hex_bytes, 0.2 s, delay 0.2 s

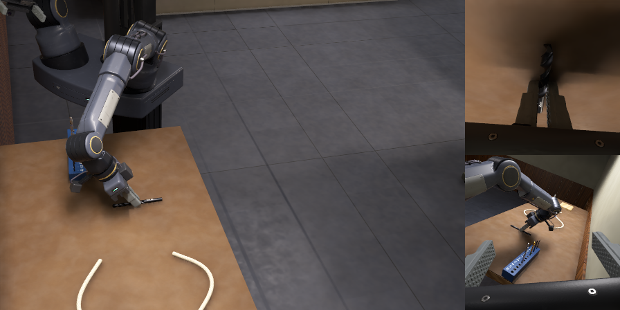R -554 848 1798, 58 7 -81, -73 -40 -56, 110. L -182 1143 1336, 51 85 15, -29 0 96, 9. Camera 1158, 4 59 81, 100 -7 0

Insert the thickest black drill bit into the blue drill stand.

8008008008008008000007B78997378E48AF6BAFFF
